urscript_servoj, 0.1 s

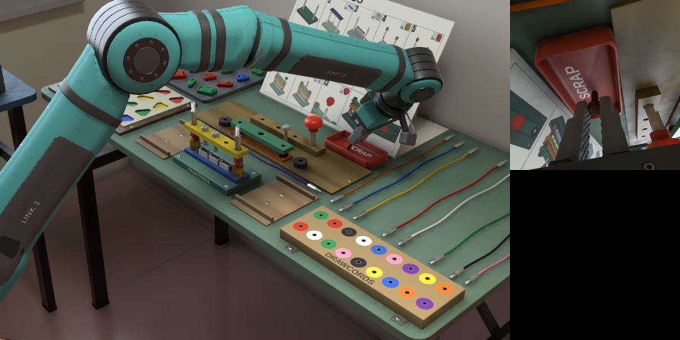R joints 14 35 75 33 81 -113, 944 -99 39, 0 56 -83, -100 -1 0, 12. Base. Camera -113 -1031 811, 55 65 -52, 77 -64 1
servoj([0.2492, 0.6095, 1.3106, 0.5844, 1.4163, -1.9787])
rq_move(226)
set_base([0.000, 0.000, 0.0000])

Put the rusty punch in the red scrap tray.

servoj([0.2494, 0.6104, 1.3103, 0.5850, 1.4171, -1.9787])
rq_move(189)
set_base([0.000, 0.000, 0.0002])
